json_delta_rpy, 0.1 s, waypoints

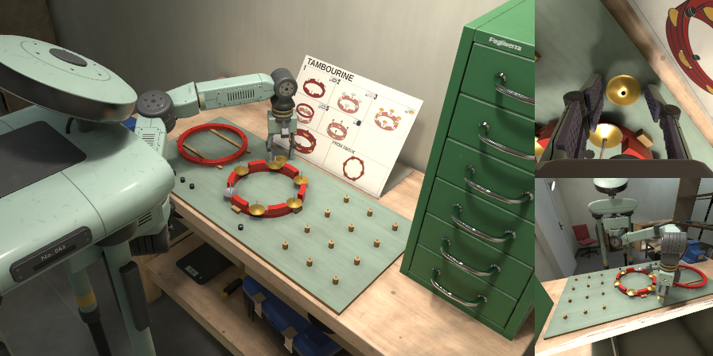R 783 98 31, 0 0 -100, 76 -64 0, 52. Base. Camera -160 -754 929, 57 55 -62, 70 -71 1

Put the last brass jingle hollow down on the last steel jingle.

{"arm": {"position": {"x": 0.0, "y": -0.6, "z": -1.2}, "rotation": {"roll": -0.3, "pitch": -0.2, "yaw": 0.8}}, "base": {"forward": -0.7, "left": 0.1, "turn_left": 0.0}}
